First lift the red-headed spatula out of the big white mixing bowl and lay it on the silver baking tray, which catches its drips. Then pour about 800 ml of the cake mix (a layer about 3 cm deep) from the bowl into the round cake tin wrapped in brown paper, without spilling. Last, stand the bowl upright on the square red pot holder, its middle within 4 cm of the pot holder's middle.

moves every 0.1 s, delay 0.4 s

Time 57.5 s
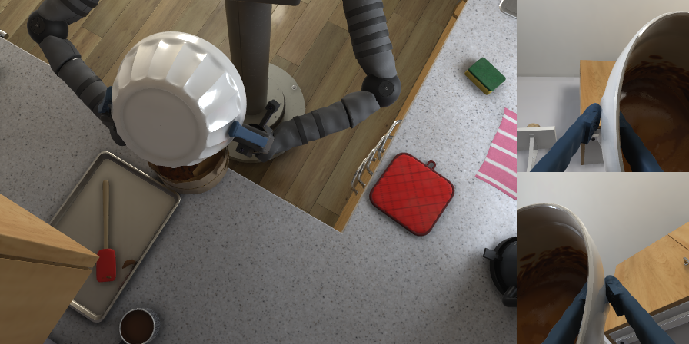C575 R426716353518402494402482505005e364758419 L487717334470406483413520545006e582763379

R503494502497499502500 L498492504
R503494502 L497492504499504501500
hold
R503493503496499502500 L497492505
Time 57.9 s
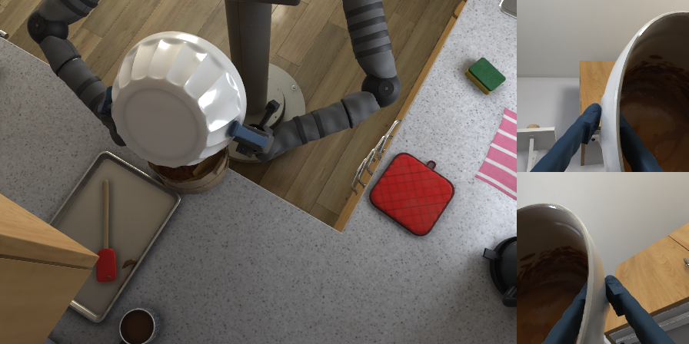C575 R426716353518402494402482505005e364758419 L487717334470406483413520544006e582763379

L497492505499503501500
hold
hold
L498492505499503501500
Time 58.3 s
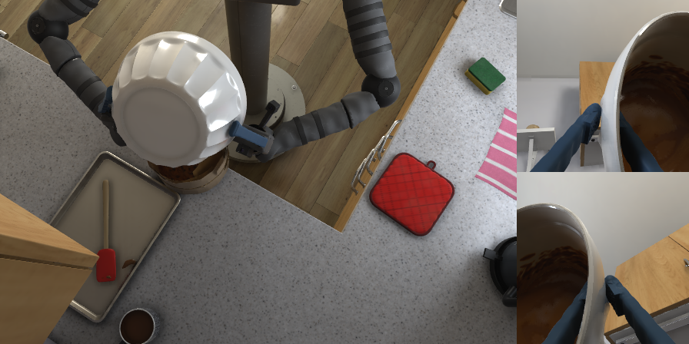C575 R427716353518402494402482505005e364758419 L487717334470406483413520545006e581763379

R503494502
R503494502
R503494503496499502500
hold
